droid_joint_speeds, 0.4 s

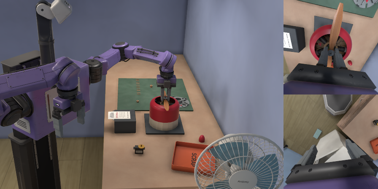R joints 152 53 62 116 -7 -121 98, 375 -199 1137, 0 0 -100, 0 100 0, 94. L joints 84 105 104 118 -44 -120 2, 355 483 963, 0 0 -100, 79 61 0, 21. Torso joints 700. Base. Camera 1163 -920 1803, -50 74 -45, 82 58 3

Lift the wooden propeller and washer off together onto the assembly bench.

[0.00, 0.00, 0.00, 0.00, 0.00, 0.00, 0.00, 0.00, 0.01, -0.04, 0.14, -0.03, 0.19, -0.21, 0.14, 0.82, 0.000, 0.000, 0.000, 0.000]
